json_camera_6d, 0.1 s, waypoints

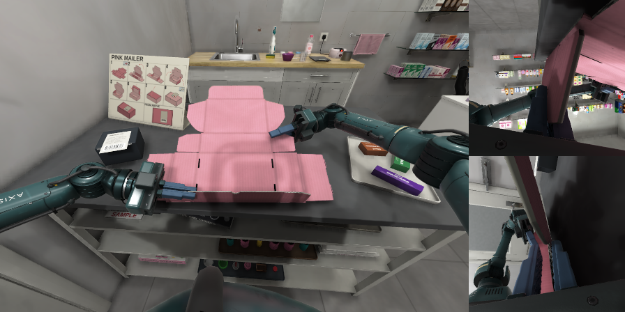R 123 -63 543, -95 31 -7, 7 43 90, 14. L -105 89 411, 96 18 22, 2 -82 58, 3. Camera 395, 0 -78 -63
{"right": {"position": [0.123, -0.063, 0.543], "rotation": [-0.313, -0.847, 0.429, 0.074, 0.428, 0.901], "gripper": 0.014}, "left": {"position": [-0.105, 0.089, 0.411], "rotation": [-0.279, 0.547, 0.789, 0.024, -0.817, 0.575], "gripper": 0.003}}

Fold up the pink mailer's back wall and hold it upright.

{"right": {"position": [0.123, -0.059, 0.545], "rotation": [-0.339, -0.858, 0.386, 0.010, 0.406, 0.914], "gripper": 0.000}, "left": {"position": [-0.104, 0.094, 0.414], "rotation": [-0.284, 0.548, 0.787, 0.031, -0.815, 0.579], "gripper": 0.000}}
